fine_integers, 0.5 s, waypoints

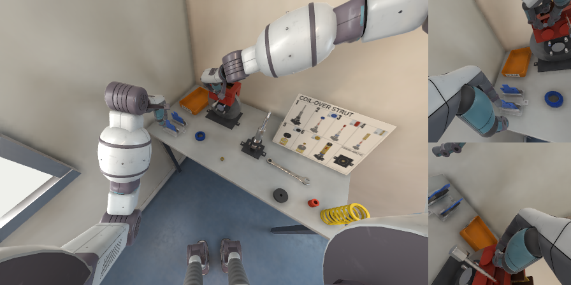R 767 -49 251, 39 -19 -90, 61 79 10, 0, tips 21 46 153, 25 73 155, 9 54 84. L 610 194 221, 0 0 -100, -100 0 0, 12, tips 21 -35 154, 23 -80 155, 8 -55 93. Base. Camera 157 -5 717, 54 -4 -84, -7 -100 0
76741,-4865,25078,9005,25376,-632,0,2138,4596,15326,2450,7337,15472,883,5389,8351,61023,19413,22119,22215,-22213,-5,1221,2145,-3484,15358,2313,-8040,15487,828,-5450,9299,0,0,0

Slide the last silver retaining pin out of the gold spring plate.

74588,-3312,25127,8978,25391,-606,0,2379,6508,14663,2777,5452,14790,885,5491,7971,61037,19422,22115,22217,-22213,-9,1218,2162,-3494,15359,2291,-8091,15494,826,-5447,9335,-12,8,3
